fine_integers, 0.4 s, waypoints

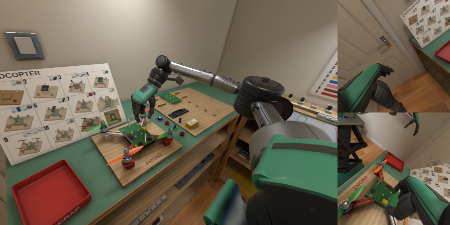R 501 -350 984, -1 0 -100, 4 100 0, 21, tips 15 22 124, 15 72 125, 6 43 74, -10 40 66, -21 39 59. L 432 286 1086, 1 0 -100, -100 1 -1, 96, tips 15 12 123, 21 -106 124, 4 -106 125, -13 -107 122, -28 -104 102. Base. Head -46 26. Camera 127 -66 1304, 56 -64 -52, -71 -70 10
50135,-35038,98381,-645,-31316,-30,2098,1528,2176,12413,1548,7236,12512,605,4313,7386,-977,3995,6594,-2146,3926,5923,43184,28623,108575,-22068,22219,-82,9600,1505,1199,12309,2108,-10568,12423,398,-10621,12530,-1253,-10690,12154,-2813,-10439,10221,0,0,0,-7984,4554

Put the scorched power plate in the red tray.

50176,-35005,95064,-512,-31311,-31,1562,1536,2744,12363,1554,6708,12466,575,4344,7370,-980,3965,6532,-2077,3933,5849,43187,28629,108569,-22068,22221,-82,9600,1505,1198,12309,2109,-10566,12423,398,-10620,12530,-1253,-10690,12154,-2813,-10438,10222,3,12,-1,-7958,4548
